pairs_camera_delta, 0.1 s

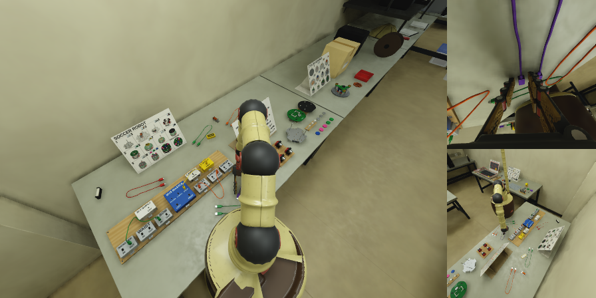R 99 276 1116, -5 97 25, 94 13 -32, 31. Base. Camera 1084, 0 -60 -80

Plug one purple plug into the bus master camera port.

position x=-1 y=+7 z=-1 | base forward=+0 left=+0 turn_left=+0.0
